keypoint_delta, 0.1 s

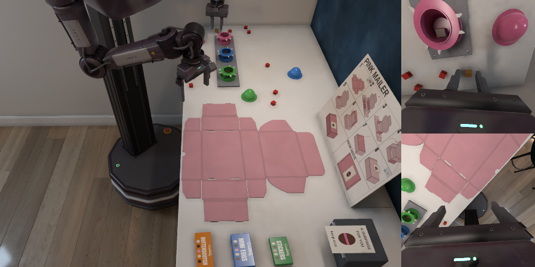R -27 714 830, 0 100 0, -71 0 -71, 110. L 81 861 1508, 2 100 7, -98 0 21, 36. Base. Camera 1698, 0 75 66, 100 1 0

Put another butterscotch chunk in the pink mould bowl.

R500500500 L498508495502499510502500509 B500500500
